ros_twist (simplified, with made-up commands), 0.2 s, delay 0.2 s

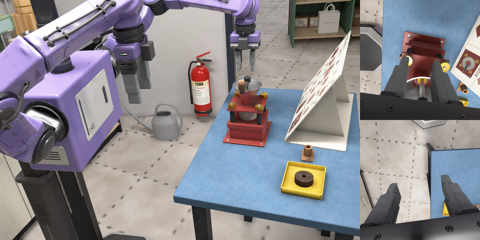R 340 -152 368, 0 0 -100, 0 100 0, 66. L 551 335 223, 0 -1 -100, 99 -13 0, 36. Base. Camera 634 -855 710, -24 83 -50, 97 22 -11

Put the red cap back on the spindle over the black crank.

right_twist: {linear: {x: 0.000, y: 0.000, z: 0.000}, angular: {x: 0.00, y: 0.00, z: 0.00}}
right_gripper: {position: 0.066}
left_twist: {linear: {x: -0.017, y: 0.170, z: -0.156}, angular: {x: 0.00, y: 0.00, z: 0.00}}
left_gripper: {position: 0.036}
cmd_vel: {linear: {x: 0.000, y: 0.000}, angular: {z: 0.00}}
